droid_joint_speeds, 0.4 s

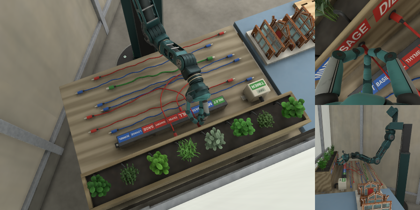R joints -35 25 92 161 32 -6, 636 307 130, 76 9 -65, -50 -57 -66, 8, tips 0 -18 153, 9 5 152, -9 5 152. Torso joints 587. Base. Camera 938 197 1057, -36 -6 -93, -6 100 -4

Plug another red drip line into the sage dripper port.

[0.02, 0.08, -0.15, 0.00, -0.06, 0.01, 1.00, 0.000, 0.000, 0.000, 0.000, 0.000, 0.000, 0.000, 0.000, 0.000, 0.000, 0.000, 0.000, 0.000]
